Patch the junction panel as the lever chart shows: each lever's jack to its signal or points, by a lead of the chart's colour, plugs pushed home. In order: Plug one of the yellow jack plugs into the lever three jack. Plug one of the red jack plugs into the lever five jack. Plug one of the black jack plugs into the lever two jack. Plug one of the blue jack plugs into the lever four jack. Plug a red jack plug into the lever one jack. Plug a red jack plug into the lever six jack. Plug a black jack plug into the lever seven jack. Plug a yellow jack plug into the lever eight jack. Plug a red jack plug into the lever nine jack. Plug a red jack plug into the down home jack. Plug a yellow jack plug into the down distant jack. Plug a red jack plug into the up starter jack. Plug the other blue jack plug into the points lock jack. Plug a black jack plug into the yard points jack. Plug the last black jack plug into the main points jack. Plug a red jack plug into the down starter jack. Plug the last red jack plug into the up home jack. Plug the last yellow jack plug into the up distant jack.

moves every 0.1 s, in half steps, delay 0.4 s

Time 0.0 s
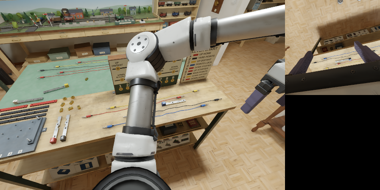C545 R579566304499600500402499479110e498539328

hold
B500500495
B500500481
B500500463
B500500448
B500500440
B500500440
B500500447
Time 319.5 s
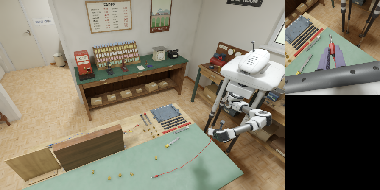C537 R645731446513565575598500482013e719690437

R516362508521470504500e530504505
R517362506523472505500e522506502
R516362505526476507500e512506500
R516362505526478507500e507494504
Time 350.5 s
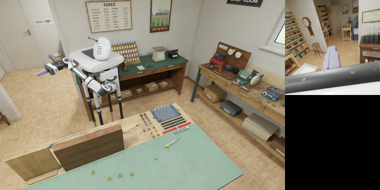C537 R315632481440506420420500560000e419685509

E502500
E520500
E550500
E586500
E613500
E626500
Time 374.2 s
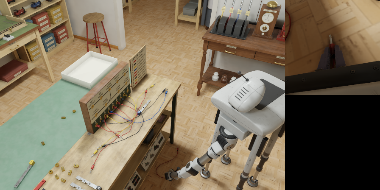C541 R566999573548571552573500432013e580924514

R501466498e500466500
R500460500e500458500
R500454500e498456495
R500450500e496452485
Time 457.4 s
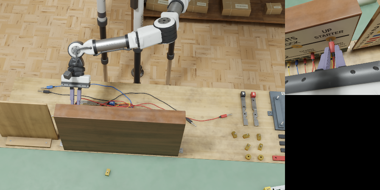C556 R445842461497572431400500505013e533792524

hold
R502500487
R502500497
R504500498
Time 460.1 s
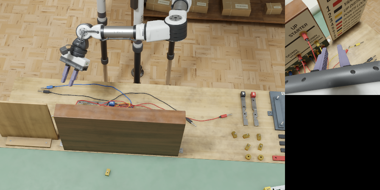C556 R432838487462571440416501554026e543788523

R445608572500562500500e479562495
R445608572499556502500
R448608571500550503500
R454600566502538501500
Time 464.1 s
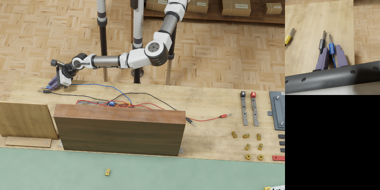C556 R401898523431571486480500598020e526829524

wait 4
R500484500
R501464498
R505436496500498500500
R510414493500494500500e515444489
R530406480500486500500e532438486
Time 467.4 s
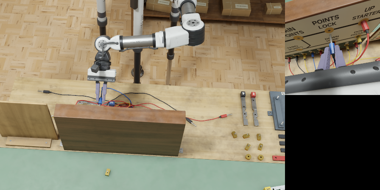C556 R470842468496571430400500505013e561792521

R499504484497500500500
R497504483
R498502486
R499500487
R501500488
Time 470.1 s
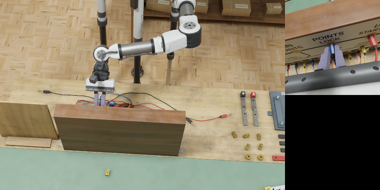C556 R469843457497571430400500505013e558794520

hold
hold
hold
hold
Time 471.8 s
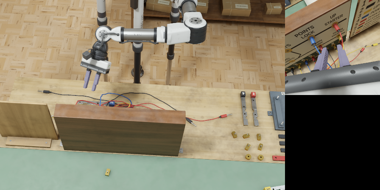C556 R456833478471570435409500540025e563790522

R425564555500556500500
R428580554502554501500
R432594549502552501500
R437602546500550500500
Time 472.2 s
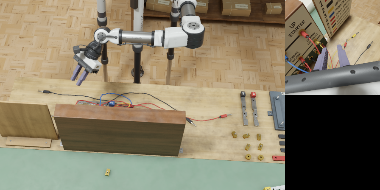C556 R440839490448571452433500574025e561795520

R439606547500548500500
R439604547499544502500
R440602545499540502500
R444596543500532500500
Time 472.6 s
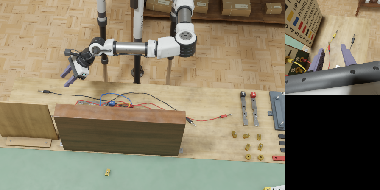C556 R427852499435571473462500593043e554808518

R449586539500524500500
R459566532500516500500
R473544520500510500500
R486522509500506500500
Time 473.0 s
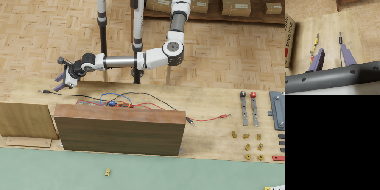C556 R413874509429571496495500600043e542823520

R495508504
R499502502
hold
hold
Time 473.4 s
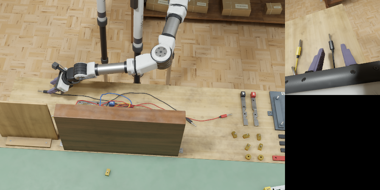C556 R403891517430571509512500599043e532834523

R498502499500498500479
R494504498
R491504499500498500500
R491504499500496500500
R492506497500496500500
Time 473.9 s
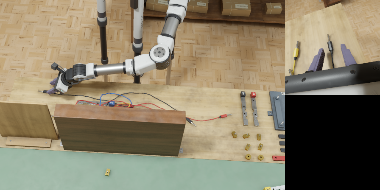C556 R402892518430571509513500599043e531835524

R492506497500496500500
R492506497500496500500
R491504499500496500500
R491504499500496500500
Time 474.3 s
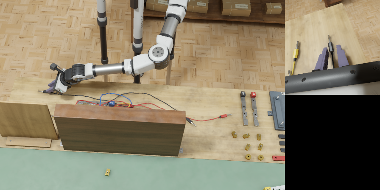C556 R401893517430571508511500599022e529835524

R491506499
R492508497500498500500
R497510498500498500500
R500510500
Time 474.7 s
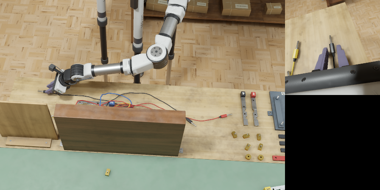C556 R399894517430571506509500600022e528835525

R500512500
R500512500
R500512500
R500512500
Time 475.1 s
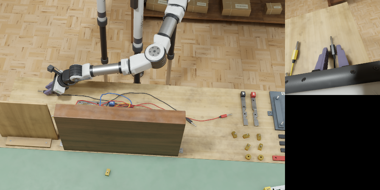C556 R398896516430571505507500600022e526836526

R500512500
R500500500
hold
hold
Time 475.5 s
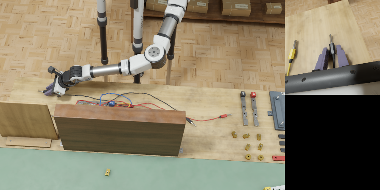C556 R398898516429571505507500600022e526837526

hold
hold
hold
R500500500500500500477
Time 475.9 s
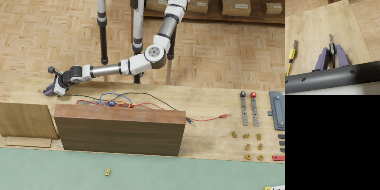C556 R398898516429571505507500600022e526837526

hold
hold
hold
R500498500
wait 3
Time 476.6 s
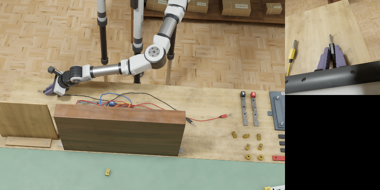C556 R398898516430571505507500600014e526837526

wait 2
R500484500
R501464498
R508432496500498500500
R519410494500494500500
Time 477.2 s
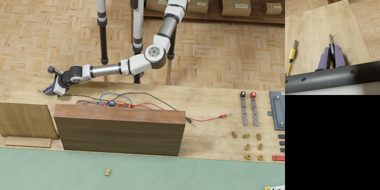C556 R398898516430571505507500600013e526837526

R547406483500484500500
R573418474500474500500
R588428468500468500500
R594432467500468500500
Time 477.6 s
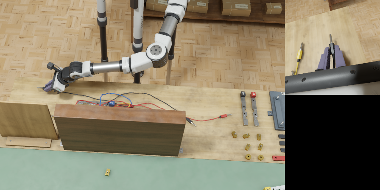C556 R399888516429571504505500600013e527833525

R595432465500468500500
R595432465501466498500
R595434465501466498500
R598436465500466500500
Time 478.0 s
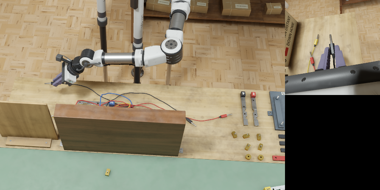C556 R414871510430571490486500599013e542818519

R602440463500464500500
R604448459500462500500
R609460459500460500500e576466521
R612474458501460498500e577472524
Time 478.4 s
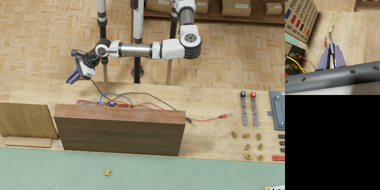C556 R434856503434571474463500593013e560808518

R616488456501458498500e576484525
R618504457500458500500e572494527
R616518456500458500500e569502528
R615530458500460500500e563508529
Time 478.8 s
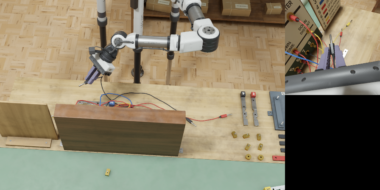C556 R457846495444570456439500579013e578801522

R615534458500460500500
R613536457500458500500
R609540456501458498500
R600542452501458498500
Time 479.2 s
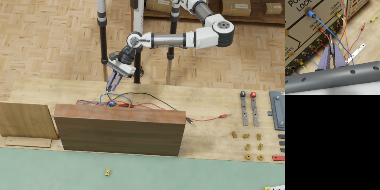C556 R479847488457570443420500560013e593799528

R566548444500458500500
R530552442500462500500e468526476
R506542455501472498500
R500526470500484500500
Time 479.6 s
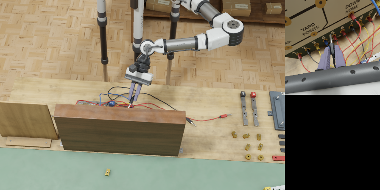C556 R505856478478571433405500530013e605803533

R498512486500492500500
hold
hold
hold
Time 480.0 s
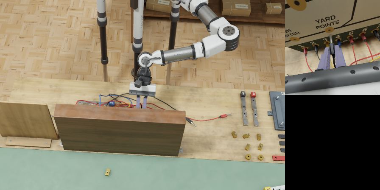C556 R512865467495571430400500507013e601809531

hold
R498502493
R497502488498502499500
R498502486
R501500486
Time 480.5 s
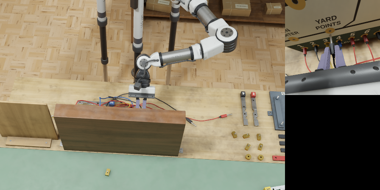C556 R512866466497571430400500504013e599810529

R501500486
R498500489
R498500493
hold
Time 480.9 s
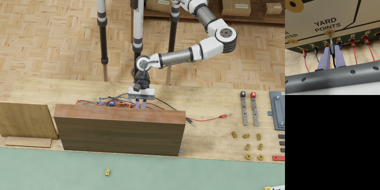C556 R511866464497571429400501505013e599810529

hold
hold
R500500493
R500500483
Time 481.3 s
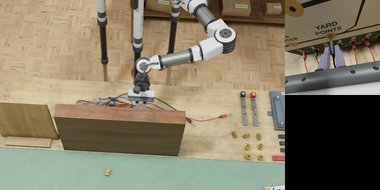C556 R511866462497571429400501505013e598810529

R499500477
R497500473499500502500
R498500472
R500500470
R500500470
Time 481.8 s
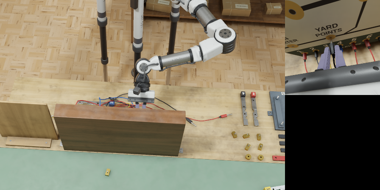C556 R511866460497571429400501505013e598810528

R499500477
R500500483
hold
R501500491
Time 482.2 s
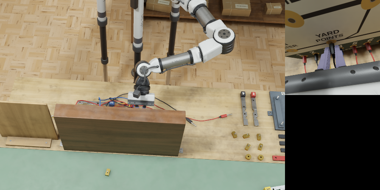C556 R511866456496571430400500505013e596811528

R502500501
hold
hold
hold
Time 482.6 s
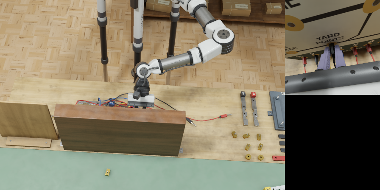C556 R511866456496571430400500505013e596811528

hold
R502500501
hold
hold
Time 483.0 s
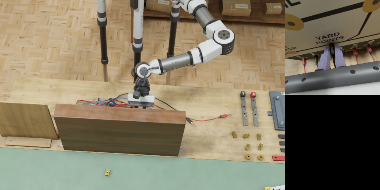C556 R511866456496570429400500505013e596811528

R503500502500500500512
hold
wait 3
R497500500
R498492506
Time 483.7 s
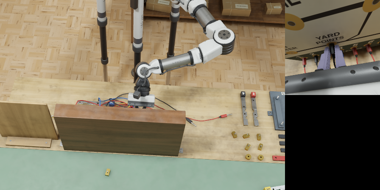C556 R511866456496570429400500506013e597811528

R500480517
R508464536500496500500
R519448559500492500500e519462514
R547462564501478498500e529466518
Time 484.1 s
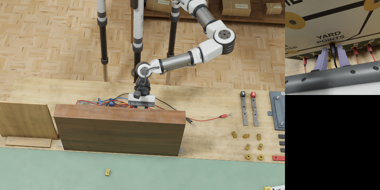C556 R511866456496570429400500505025e597811528

R582504555501460498500e527490517
R605542539502448501518
R612556533502444501500
R612558533501444498500
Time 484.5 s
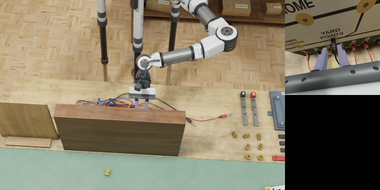C556 R513859463498570429400500503025e600807530

R612560533501444498500
R609566530501448498500e523514517
R605574529501454498500e524500518
R590576526500466500500e527514520
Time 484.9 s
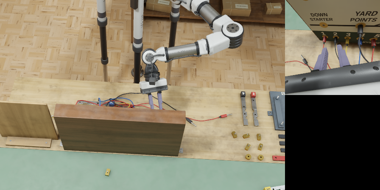C556 R532864473521571432405499470025e606808534

R571576522500480500500
R551566515500490500500
R533544509500494500500
R516522505
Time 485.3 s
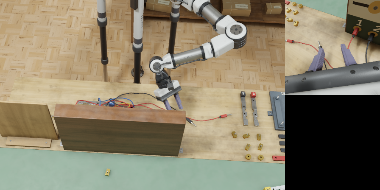C556 R555878480544571445422500438043e612812538

R506508502
R502502501
hold
hold
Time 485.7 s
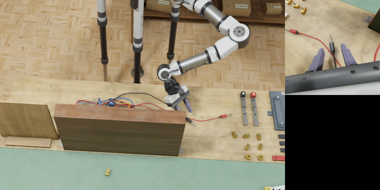C556 R567891483550571449429500430043e617818542

R501502498500500500479
R504504495
R505506494
R505506494
R505506494
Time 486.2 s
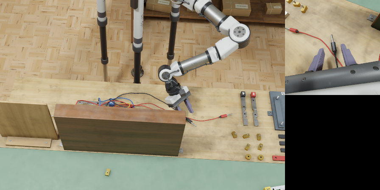C556 R568892484550571450429500430043e617818542

R505506494
R505506494
R505506494503502500500
R504508495
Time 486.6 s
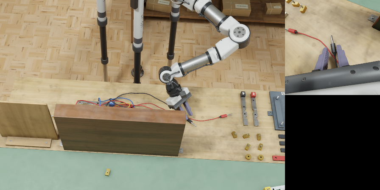C556 R569893483550571450429500430022e617819542

R503510500500500500500
R500512500
R500512500
R500512500
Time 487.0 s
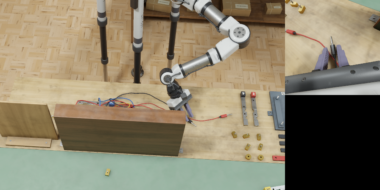C556 R570895481549571450428501430022e617819542

R500512500
R500500500
hold
hold
